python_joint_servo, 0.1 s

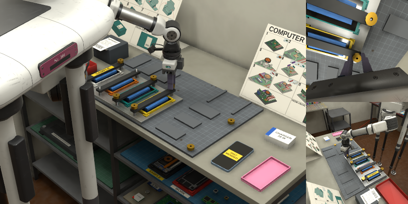R joints -36 112 109 105 73 67 -167, 723 -109 922, 1 0 -100, 97 25 1, 25. Torso joints 671. Base. Camera -774 -891 1929, 73 42 -54, 49 -87 -2
arm.servo_j([-0.627, 1.953, 1.900, 1.833, 1.266, 1.173, -2.910])
arm.gripper.move(0.025)
torso.move(0.671)
base.move(0.000, 0.000, 0.000)

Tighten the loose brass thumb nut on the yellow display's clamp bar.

arm.servo_j([-0.634, 1.935, 1.883, 1.833, 1.282, 1.189, -2.714])
arm.gripper.move(0.013)
